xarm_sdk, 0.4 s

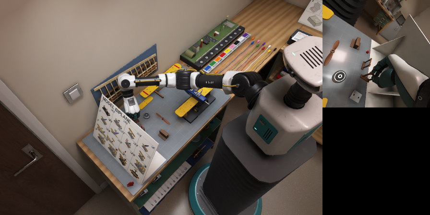R 405 -528 968, 14 -1 -99, 10 99 0, 1, tips 15 38 124, 24 54 125, 6 54 125, -10 41 57, -22 41 52. Base. Camera 593 175 2071, -26 -50 -82, -86 51 -4
arm.set_servo_cartesian([404.8, -528.2, 967.5, 179.7, 7.8, 174.1])
arm.set_gripper_position(13)
arm.move_thumb(15.0, 37.6, 124.0)
arm.move_index(23.7, 54.0, 125.5)
arm.move_middle(6.0, 54.1, 125.2)
arm.move_ring(-10.3, 41.4, 56.7)
arm.move_little(-21.5, 40.7, 51.6)
base.move(0.0, 0.0, 0.0)

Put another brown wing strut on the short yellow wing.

arm.set_servo_cartesian([408.3, -524.9, 1059.6, 179.3, 8.1, 173.4])
arm.set_gripper_position(0)
arm.move_thumb(16.2, 49.4, 120.0)
arm.move_index(22.0, 47.1, 122.6)
arm.move_middle(5.6, 48.1, 122.2)
arm.move_ring(-10.2, 43.3, 55.8)
arm.move_little(-21.1, 40.7, 51.4)
base.move(-0.2, 0.1, 0.0)
